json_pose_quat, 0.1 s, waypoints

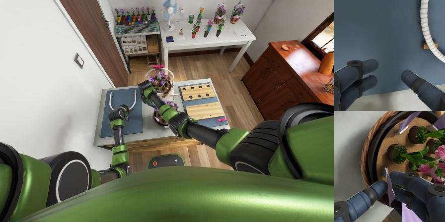R 547 31 156, -25 -43 -87, -42 -76 50, 2, tips 0 -10 145, 12 8 146, -12 9 147. L 526 267 107, 15 2 -99, 98 -15 15, 28, tips 0 23 146, 12 -22 147, -12 -22 147. Base. Camera 96 -6 963, 45 -6 -89, -13 -99 0
{"right": {"position": [0.547, 0.031, 0.156], "rotation": [0.248, 0.935, -0.243, -0.072], "gripper": 0.002, "thumb": [0.000, -0.010, 0.145], "index": [0.012, 0.008, 0.146], "middle": [-0.012, 0.009, 0.147]}, "left": {"position": [0.526, 0.267, 0.107], "rotation": [0.043, 0.754, 0.652, 0.064], "gripper": 0.028, "thumb": [0.000, 0.023, 0.146], "index": [0.012, -0.022, 0.147], "middle": [-0.012, -0.022, 0.147]}, "base": [0.000, 0.000, 0.000]}

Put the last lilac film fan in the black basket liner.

{"right": {"position": [0.547, 0.032, 0.156], "rotation": [0.245, 0.935, -0.247, -0.067], "gripper": 0.013, "thumb": [0.000, -0.016, 0.145], "index": [0.012, 0.014, 0.146], "middle": [-0.012, 0.014, 0.147]}, "left": {"position": [0.527, 0.266, 0.107], "rotation": [0.042, 0.754, 0.652, 0.064], "middle": [-0.012, -0.022, 0.146]}, "base": [0.000, 0.000, -0.001]}
